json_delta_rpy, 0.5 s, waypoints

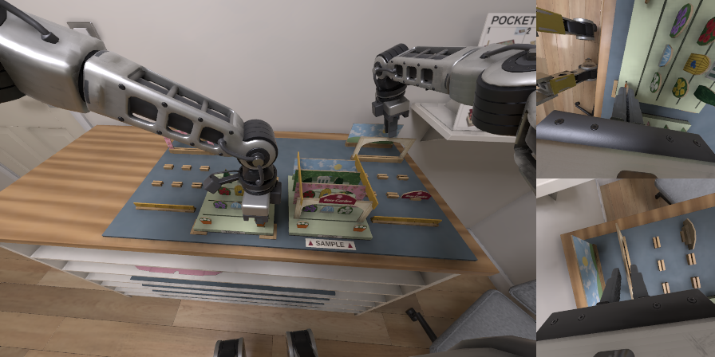R 589 -450 993, -7 -42 -91, -99 17 0, 18. L 351 -11 928, 0 0 -100, 99 -17 0, 2. Base. Head -6 46. Camera 120 -8 1300, 69 -7 -72, -10 -100 0

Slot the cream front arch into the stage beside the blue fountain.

{"right": {"position": {"x": -0.1, "y": 0.7, "z": -26.0}}, "left": {"position": {"x": -0.1, "y": 0.1, "z": -5.4}, "grip": 0.00}}
